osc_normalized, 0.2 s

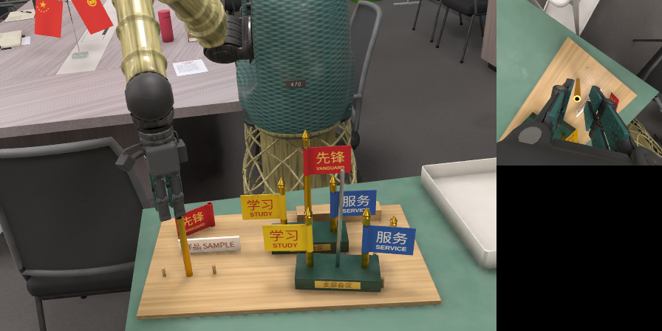R 866 -263 199, 0 0 -100, -91 -41 0, 30. Base. Camera 1744 -5 765, -87 -9 -48, -6 99 -8

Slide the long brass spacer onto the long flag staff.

[-0.001, 0.001, -0.023, 0.000, 0.000, 0.000, 0.47, 0.000, 0.000, 0.000]
